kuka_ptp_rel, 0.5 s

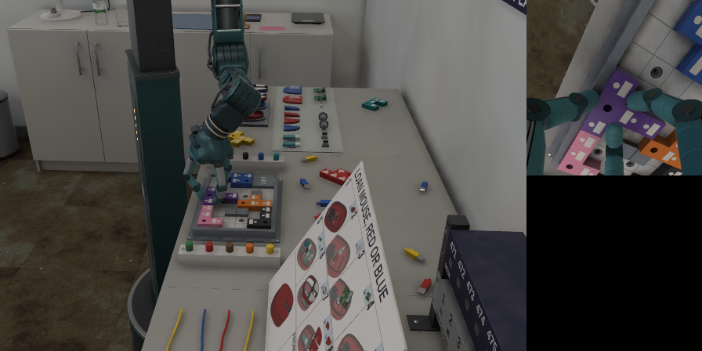R joints 99 15 83 -40 -103 -86, -45 -355 37, 1 0 -100, 94 -35 1, 31, tips 0 -26 152, 20 11 151, -20 11 151. Torso joints 756. Base. Camera -278 -1464 687, 27 84 -47, 95 -30 0

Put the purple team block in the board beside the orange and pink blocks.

GRIP(39.2)
SET_thumb({thumb_x 0.0, thumb_y -8.1, thumb_z 2.2})
SET_index({index_x 4.5, index_y 5.3, index_z 1.4})
SET_middle({middle_x -5.0, middle_y 5.3, middle_z 1.5})
